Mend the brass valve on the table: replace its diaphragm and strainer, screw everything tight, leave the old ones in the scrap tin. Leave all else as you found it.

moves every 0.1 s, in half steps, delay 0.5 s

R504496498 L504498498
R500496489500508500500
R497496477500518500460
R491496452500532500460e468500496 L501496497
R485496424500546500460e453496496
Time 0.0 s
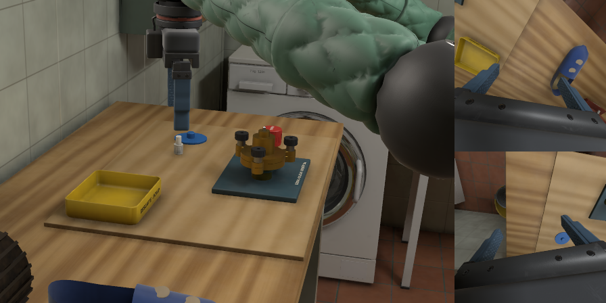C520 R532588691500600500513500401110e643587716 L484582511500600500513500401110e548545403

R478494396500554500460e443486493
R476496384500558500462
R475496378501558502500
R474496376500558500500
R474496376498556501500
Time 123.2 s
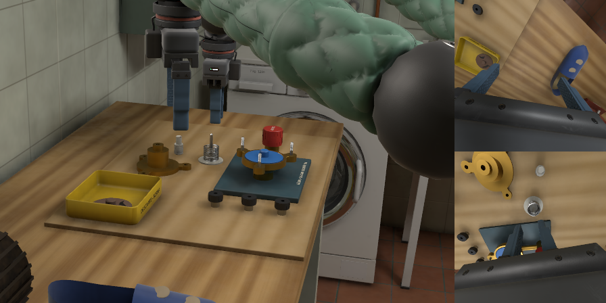C520 R498615618501600499512501599030e595544699 L484582511500600500513500401110e548545403

hold
R503516497
R505538496
R506546498
R504540498
R502526499
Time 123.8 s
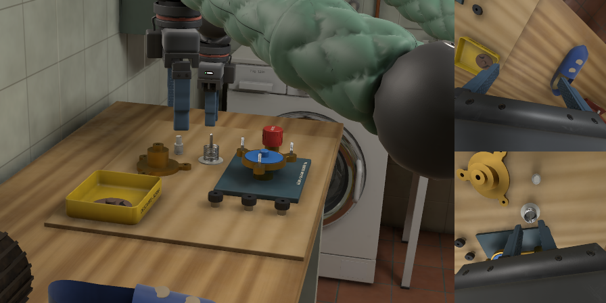C520 R495618621500600500512500599030e595545699 L484582511500600500513500401110e548545403

R502516499501500502470
hold
R504498498
hold
hold
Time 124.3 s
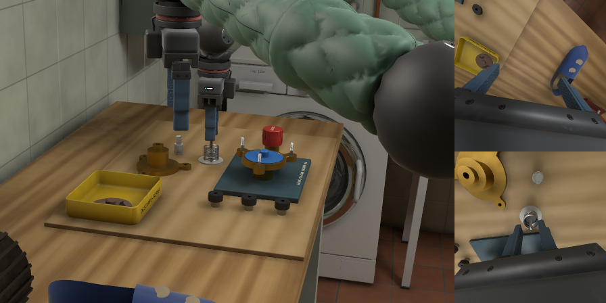C520 R496626621500600500512500599030e594546698 L484582511500600500513500401110e548545403

hold
R502492499
R504478498
R505460496
R515434483e494484492
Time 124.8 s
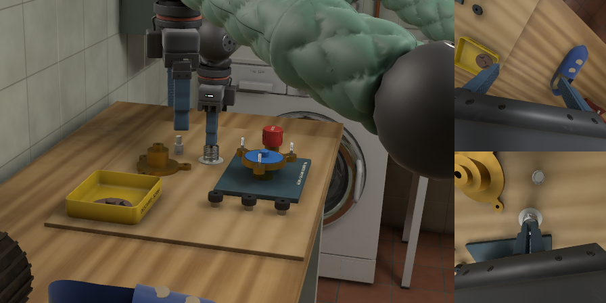C520 R496629621499600500512500599005e593547698 L484582511500600500513500401110e548545403

R530414468e499478492
R552408443e500468489
R570412423e496460484
R581436410501500497500e488460481
R584462406
R573488420
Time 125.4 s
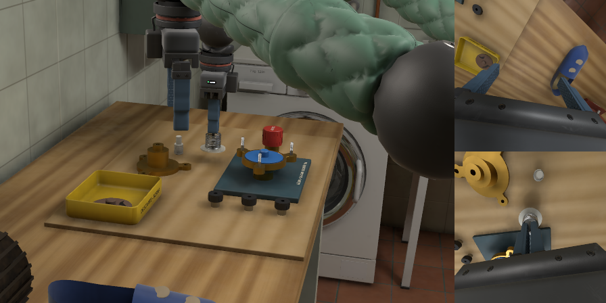C520 R497620619499600500512500599005e595545699 L484582511500600500513500401110e548545403

R557498435
R535510464
R520514481
hold
R503500497
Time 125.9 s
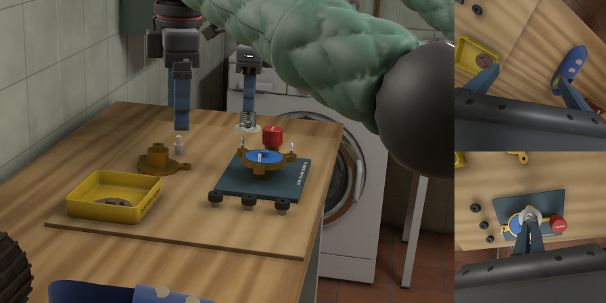C520 R515604599500600501512499599005e596537696 L484582511500600500513500401110e548545403

hold
hold
R502512499
R502526499
R502534499
